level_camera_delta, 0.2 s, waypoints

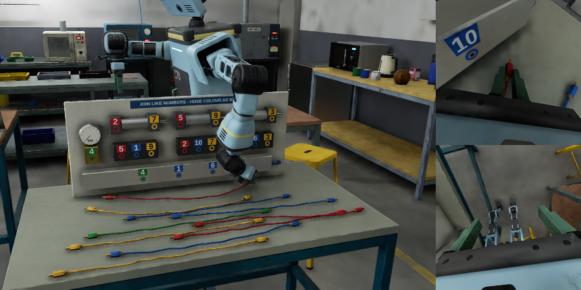R -447 344 1918, 0 100 0, -34 0 94, 110. L 141 639 1559, 47 64 60, 79 0 -61, 14. Base. Camera 671, 0 30 95, 100 -1 0

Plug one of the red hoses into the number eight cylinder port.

R499500500 L498459486500489500486
